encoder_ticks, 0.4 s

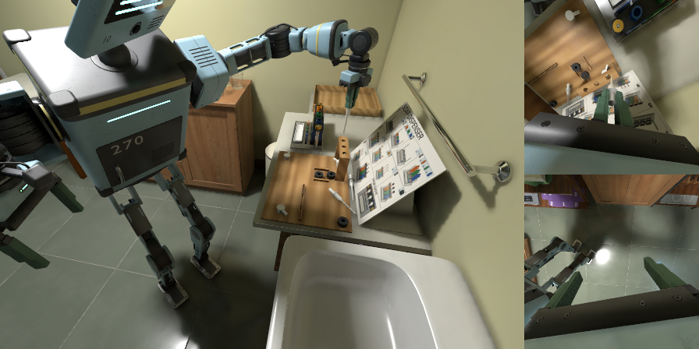R joints 123 70 -69 134 -73 98 -162, 363 -274 296, 10 12 -99, 75 -66 -1, 110. L joints -13 105 43 74 100 -95 -18, 451 632 270, 0 0 -100, 20 98 0, 11. Torso joints 398. Base. Camera 823 -210 657, -54 54 -64, 72 70 -1
3445,2848,1259,3572,1220,3163,200,110,1905,3239,2538,2885,3186,970,1843,11,398,0,0,2048

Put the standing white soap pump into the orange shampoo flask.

3445,2849,1259,3572,1219,3163,199,110,2067,3091,2553,2895,3023,818,1799,7,398,0,0,2048
